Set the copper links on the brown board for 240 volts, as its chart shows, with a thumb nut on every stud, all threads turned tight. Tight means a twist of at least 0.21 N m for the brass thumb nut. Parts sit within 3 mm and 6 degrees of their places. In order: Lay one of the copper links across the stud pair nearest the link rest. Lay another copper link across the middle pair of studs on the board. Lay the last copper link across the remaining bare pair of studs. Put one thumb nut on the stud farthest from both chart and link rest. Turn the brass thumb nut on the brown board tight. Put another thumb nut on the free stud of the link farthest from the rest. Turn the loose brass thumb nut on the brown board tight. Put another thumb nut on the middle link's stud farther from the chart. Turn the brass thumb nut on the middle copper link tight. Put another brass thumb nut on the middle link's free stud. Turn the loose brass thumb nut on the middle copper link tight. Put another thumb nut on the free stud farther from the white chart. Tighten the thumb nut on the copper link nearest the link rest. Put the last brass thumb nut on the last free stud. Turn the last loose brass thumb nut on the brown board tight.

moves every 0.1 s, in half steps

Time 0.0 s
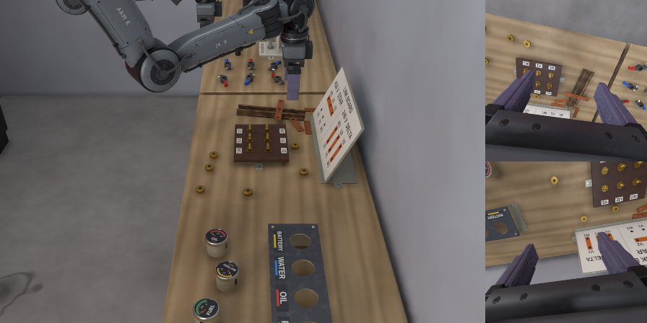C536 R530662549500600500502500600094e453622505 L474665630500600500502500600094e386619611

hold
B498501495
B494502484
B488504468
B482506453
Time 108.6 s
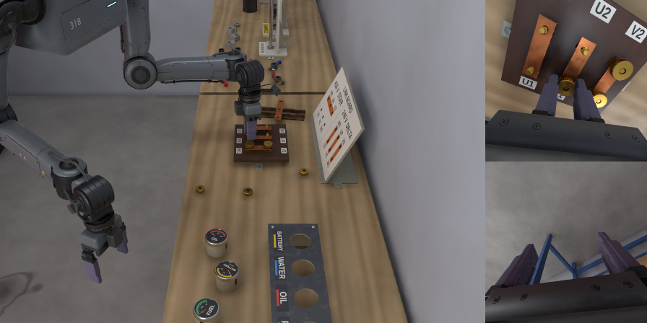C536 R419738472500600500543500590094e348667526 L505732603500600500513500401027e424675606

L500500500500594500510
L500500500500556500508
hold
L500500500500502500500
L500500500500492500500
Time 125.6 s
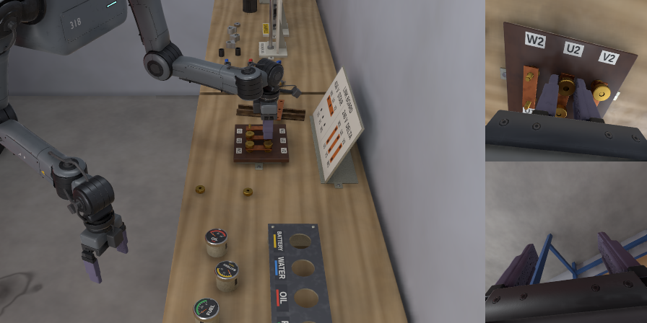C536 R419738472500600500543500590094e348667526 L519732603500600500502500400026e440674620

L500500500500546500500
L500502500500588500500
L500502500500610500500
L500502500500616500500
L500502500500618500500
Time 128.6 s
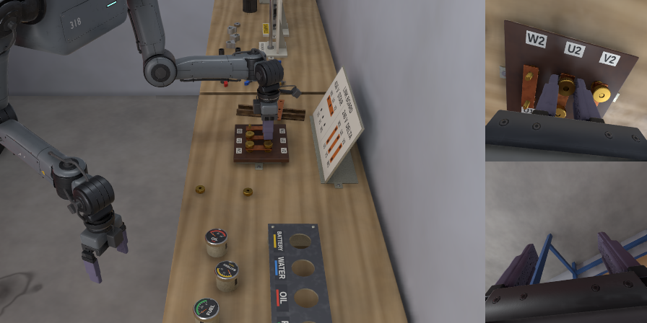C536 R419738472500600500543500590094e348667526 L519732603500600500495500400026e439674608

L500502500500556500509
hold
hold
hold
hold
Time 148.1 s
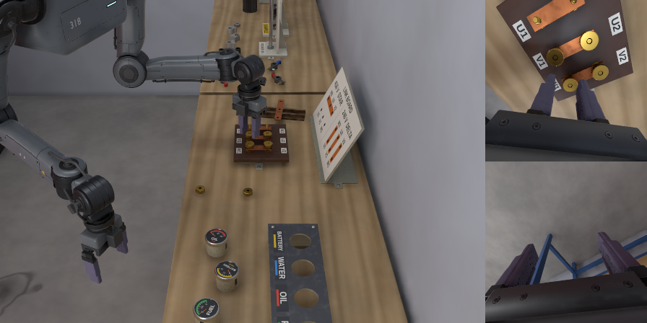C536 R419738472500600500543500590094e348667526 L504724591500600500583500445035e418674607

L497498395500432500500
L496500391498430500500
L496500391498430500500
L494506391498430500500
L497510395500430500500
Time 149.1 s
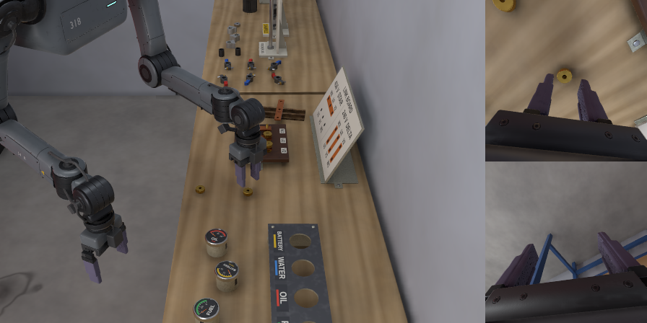C536 R419738472500600500543500590094e347667526 L502733544500600501575500566040e438674607

L499524494498456498500
L498516500498474500500
L500508500500488500500
hold
hold
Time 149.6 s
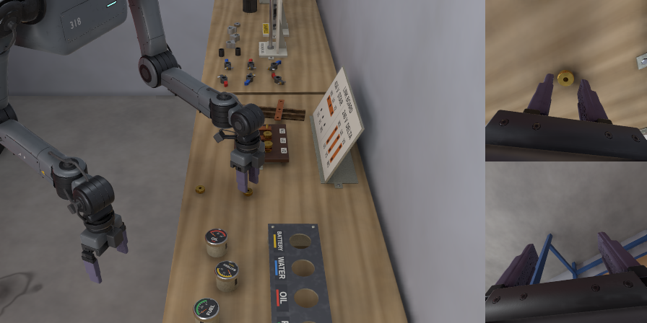C536 R419738472500600500543500590094e348667526 L503736544500600500562500578040e438674607

hold
L500506500
L500514500
L500520500
L500524498
L500522498
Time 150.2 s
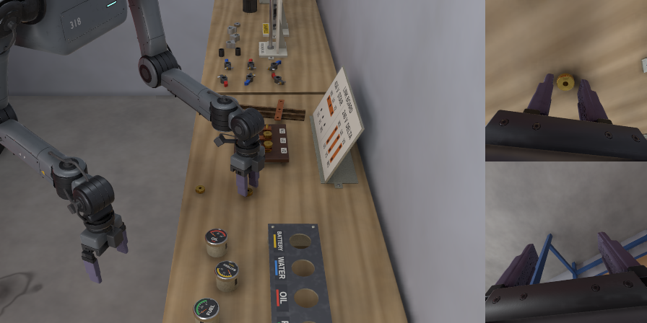C536 R419738472500600500543500590094e348667526 L502740544500600500563500578040e438674606

L500516498
L500508500
L500504500500500500460
L500502500
hold
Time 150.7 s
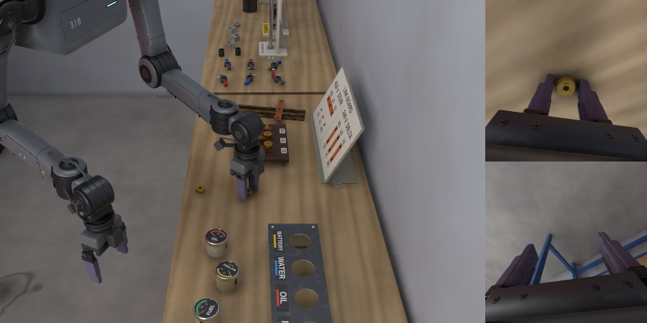C536 R419738472500600500543500590094e348667526 L502742544500600500563500578040e438674606

hold
hold
hold
L500498500500494500500
L500490500500470500500
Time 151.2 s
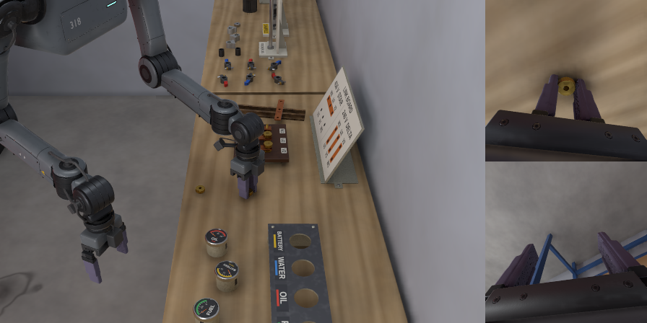C536 R419738472500600500543500590094e348667526 L502742544500600500561500579027e438674606

L500478502500440500500
L500464510500414500500
L501452522500396500500
L501448545500388500500
L502452567500388500500
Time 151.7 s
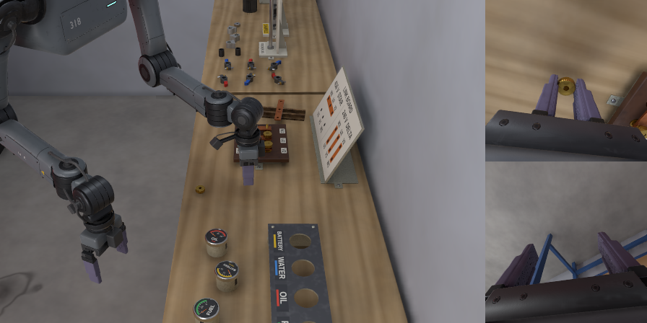C536 R419738472500600500543500590094e348667526 L503732549501600500483500599027e438674610

L502464587500388502500
L504474599500388502500
L505484605500388500500
L504490607502388500500
L504496607502388502500
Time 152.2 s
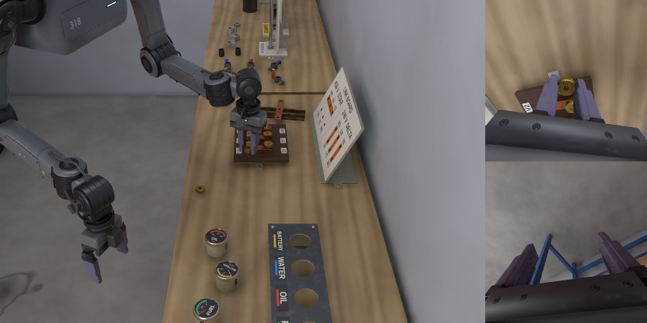C536 R419738472500600500543500590094e348667526 L503725576500600499405501532027e436674626

L506500607500388502500
L506500607500388500500
L503502605502388500500e471496528
L504504599502388502500e462498512
L501504586500390500500e468500503
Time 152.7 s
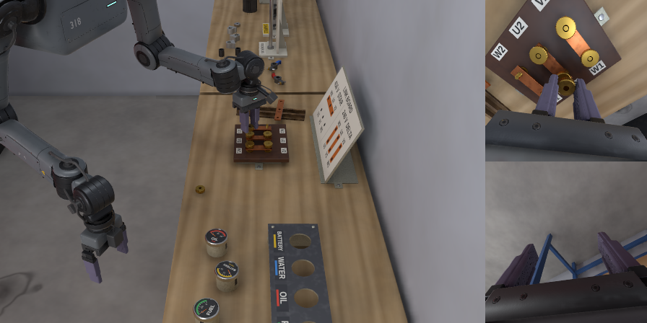C536 R419738472500600500543500590094e348667526 L505725604500600500426499432027e430673635

L502504569502388500500e477500499
L503504553502390500500e485500497
L501508535500408500500e493502493
L500512518500430500500e501502494
L501510506500456500500e505500497
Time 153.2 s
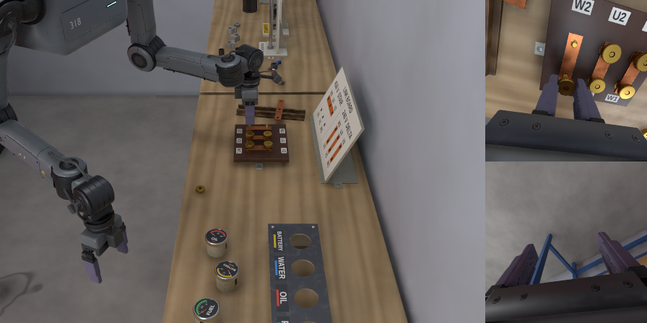C536 R418738472500600500543500590094e348667526 L505727617500600500509500400027e426673633

L502506502500480500500e504500497
L500504500500494502500
hold
L500498500500500500500
hold
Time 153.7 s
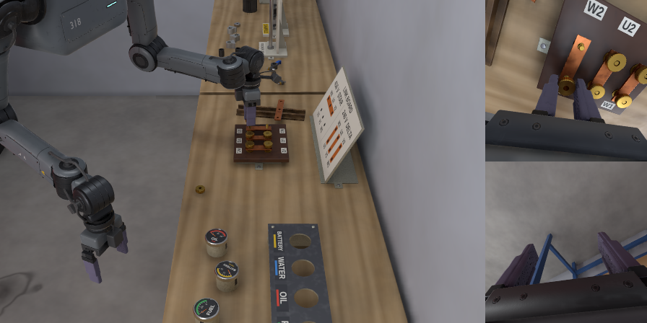C536 R419738472500600500543500590094e348667526 L505728617500600500518500402027e427673633

L500500500
L500502500
L500504500
L500506500
L500510500
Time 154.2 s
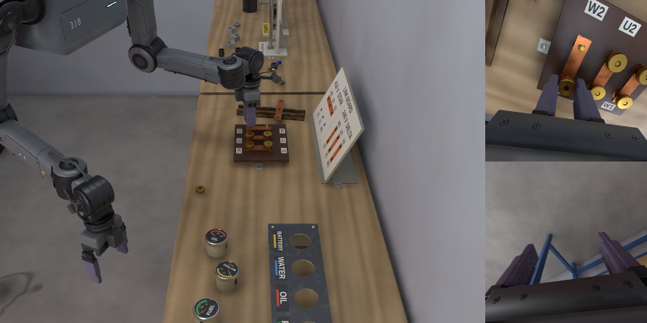C536 R419738472500600500543500590094e348667526 L505729618500600500518500402027e427674632

L500510498
L500510500
L502510500
L500510500
L500510500
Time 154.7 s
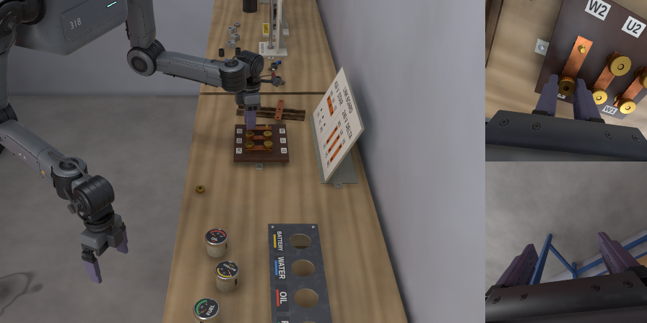C536 R419738472500600500543500590094e348667526 L505732617500600500518500402027e426674627

L500510500
hold
L500498500
L500498500
hold
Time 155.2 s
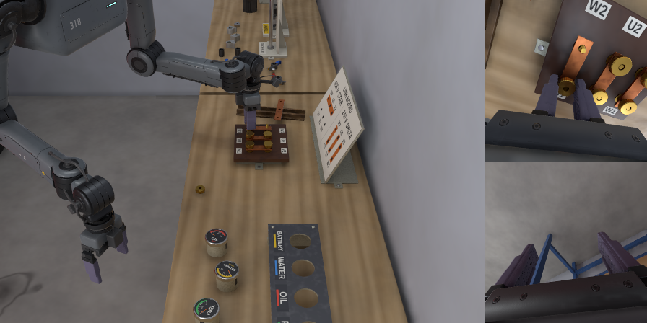C536 R419738472500600500543500590094e348667526 L505732617500600500518500402027e426674627

hold
hold
hold
L500500500500548500500
L500500500500594500500
L500500500500612498500
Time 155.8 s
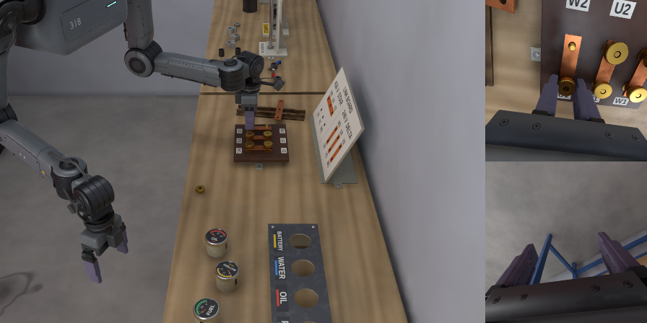C536 R419738472500600500543500590094e348667526 L505732617500600500483500401027e424674625

L500500500500616498500
L500500500500618500500
L500500500500618500500
L500500500500618500500
L500500500500616500500
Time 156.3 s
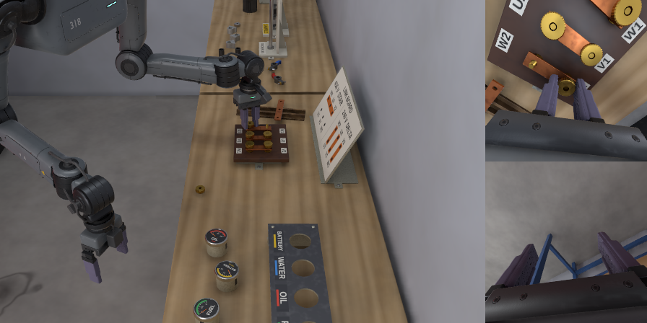C536 R419738472500600500543500590094e348667526 L505732617500600500404500472027e418674621

L500500500500616500500
L500500500500618500500
L500500500500618500500
L500500500500618500500
L500500500500616500500
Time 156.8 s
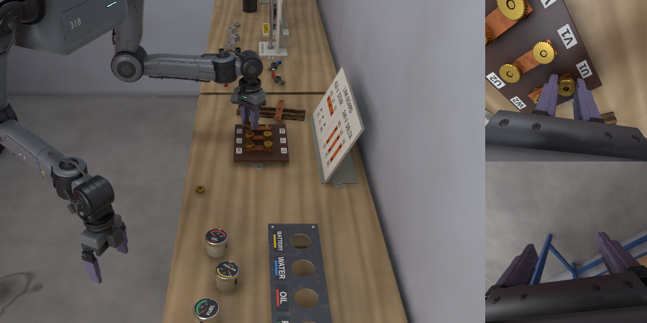C536 R419738472500600500543500590094e348667526 L505732617500600500432500574027e415674617

L500500500500616500500
L500500500500618500500
L500500500500618500500
L500500500500618500500
L500500500500616500500
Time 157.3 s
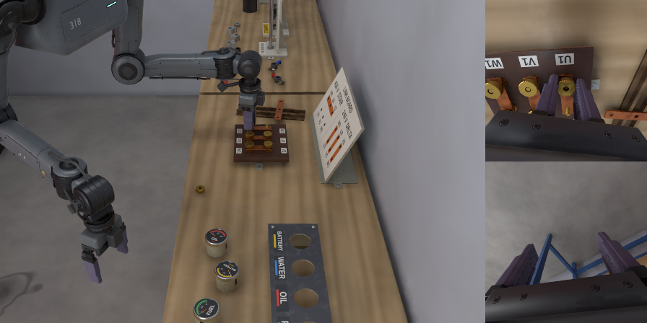C536 R419738472500600500543500590094e348667526 L505732617500600500537500593027e415674613

L500500500500616500500
L500500500500618500500
L500500500500618500500
L500500500500618500500
L500500500500618500500e531502481
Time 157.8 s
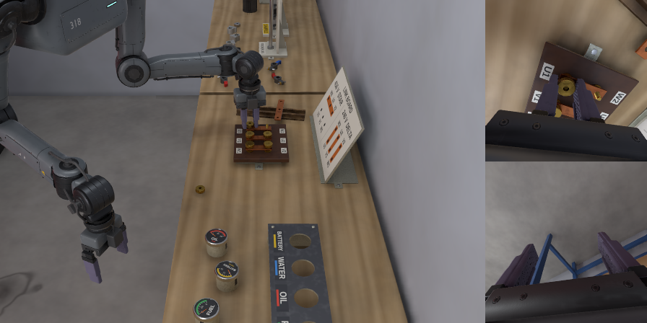C536 R419738472500600500543500590094e348667526 L505732617500600500600500508027e419674609

L500500500500618500500
L500500500500616500500
L500500500500618500500e518500490
L500500500500618500500e508500498
L500500500500616500500e502500500
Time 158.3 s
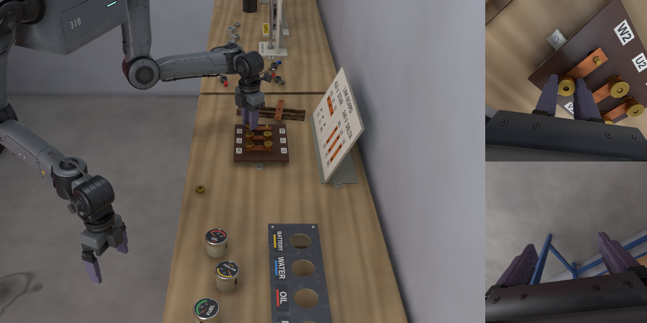C536 R419738472500600500543500590094e348667526 L505732617500600500551500414027e425674605

L500500500500608500500e500502500
L500500500500594500510e500502500
L500500500500556500508
hold
L500500500500502500500
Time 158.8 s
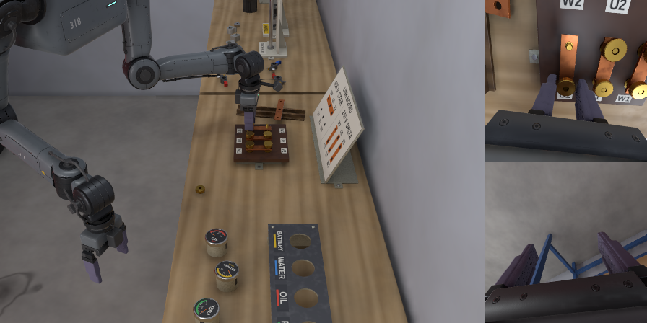C536 R419738472500600500543500590094e348667526 L505732617500600500487500401035e426674605

L500500500500492500500
L500500502500454500500
L500500502500412500500
L500500500500390500500
L500500500500384500500
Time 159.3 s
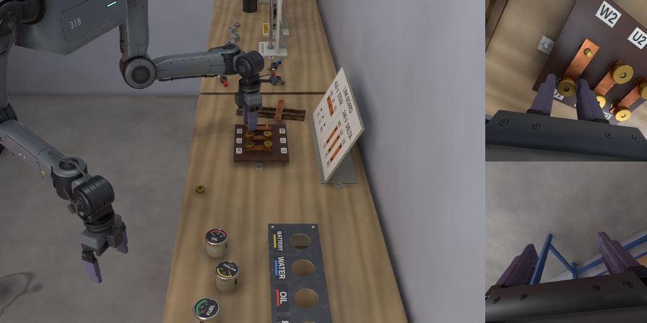C536 R419738472500600500543500590094e348667526 L505732618500600500531500405035e422674607

L500500500500382500500
L500500500502382500500
L500500500500382500500
L498500500500384500500
L500500498500384500500
